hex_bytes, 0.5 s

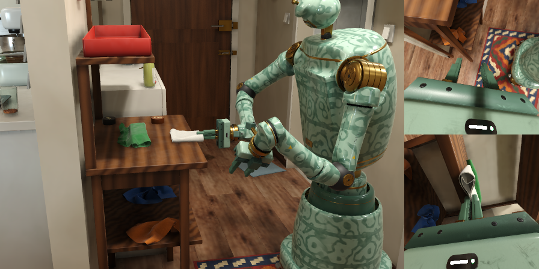R -8 537 1613, -98 1 -20, -1 -100 1, 4. L 124 544 1269, -38 79 49, 93 30 23, 44. Base. Camera 1324, 0 31 95, 100 0 0

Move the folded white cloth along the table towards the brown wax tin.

6507FC806800800800FFF71E853894713B876EC994800800800
